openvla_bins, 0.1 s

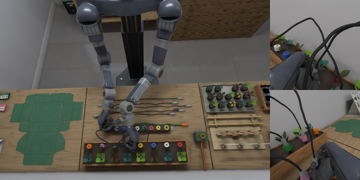R -168 258 1079, 41 83 36, -84 50 -20, 3, tips 22 34 106, 18 60 108, 7 45 63, -10 43 56, -22 41 51. L -49 332 972, -41 82 40, -79 -54 30, 4, tips 18 -33 107, 19 -59 108, 6 -45 63, -10 -43 56, -22 -42 51. Base. Camera 1143, -5 -37 -93

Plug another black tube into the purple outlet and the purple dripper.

128 128 127 128 128 128 22 128 128 128 128 129 128 128 128 128 128 128 128 128 128 128 128 128 128 128 128 128 23 128 129 128 128 127 128 128 128 128 128 128 128 128 128 128 128 128 128
